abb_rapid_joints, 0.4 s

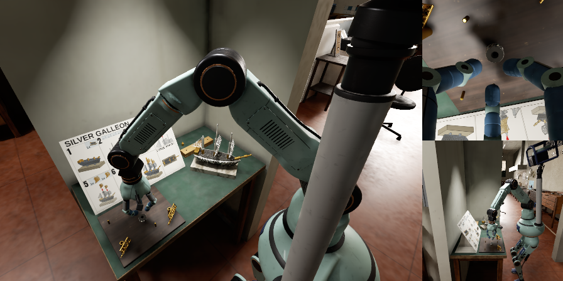R joints -39 39 95 -7 41 0, 400 335 70, -1 0 -100, 72 69 -1, 27, tips 0 -22 146, 19 11 146, -19 11 147. Torso joints 285. Base. Camera -75 465 705, 58 -56 -60, -67 -74 5
MoveAbsJ [-38.6,38.9,95.3,-6.7,40.8,-0.4], vmax, fine, tool0;
g_MoveTo 27.1;
Set_thumb [0.0,-21.7,146.5];
Set_index [18.6,10.5,146.4];
Set_middle [-18.7,10.7,146.6];
Set_torso [284.9];
Set_base [0.0,0.0,0.0];

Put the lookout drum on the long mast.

MoveAbsJ [-38.6,41.7,95.3,-6.8,37.7,0.2], vmax, fine, tool0;
Set_thumb [0.0,-22.2,146.5];
Set_index [19.1,10.9,146.4];
Set_middle [-19.1,11.1,146.6];
